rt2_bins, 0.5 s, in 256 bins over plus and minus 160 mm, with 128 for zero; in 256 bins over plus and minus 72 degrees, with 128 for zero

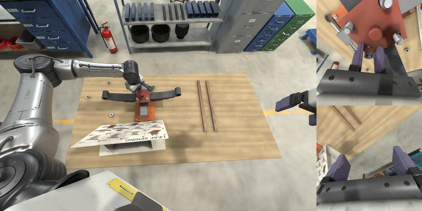R 530 -330 1237, 0 0 -100, 0 -100 0, 94. L 462 301 990, 0 0 -100, -98 20 0, 26. Base. Camera 211 26 1595, 33 17 -93, 46 -89 0

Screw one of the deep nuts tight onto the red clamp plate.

0 128 128 128 128 128 128 0 128 128 128 128 128 129 255 128 128 128
